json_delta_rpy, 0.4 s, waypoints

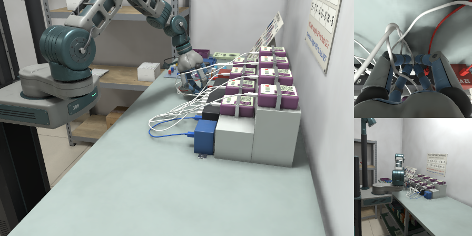R 504 344 842, 39 2 -92, 62 74 28, 16, tips 0 -20 157, 20 0 157, 0 15 158, -15 0 158. Base. Camera 743 -795 1276, -26 86 -44, 96 28 -1

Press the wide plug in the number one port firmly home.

{"arm": {"position": {"x": 7.3, "y": -0.6, "z": 0.7}, "rotation": {"roll": -0.3, "pitch": -0.4, "yaw": 0.0}, "grip": 0.09, "thumb": {"thumb_x": 0.0, "thumb_y": -0.2, "thumb_z": 0.1}, "index": {"index_x": 0.2, "index_y": 0.0, "index_z": -0.1}, "middle": {"middle_x": 0.0, "middle_y": -1.4, "middle_z": -0.7}, "ring": {"ring_x": 1.1, "ring_y": 0.0, "ring_z": -0.4}}, "base": {"forward": -0.2, "left": 0.0, "turn_left": 0.0}}
